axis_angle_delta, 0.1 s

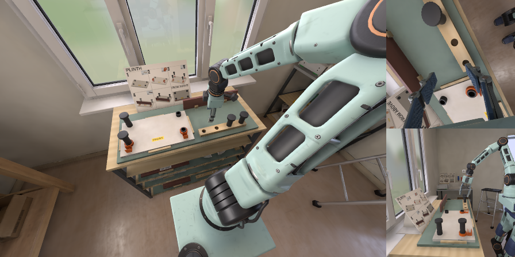R 437 -123 179, 25 -6 -97, -93 27 -26, 71. Base. Head -17 52. Camera -8 112 676, 59 -18 -79, -30 -95 0

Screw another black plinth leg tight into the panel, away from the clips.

position: -0.4 -5.1 -0.1; rotation: -0.18 0.66 0.73 9.6
base: 0.0 0.0 0.0
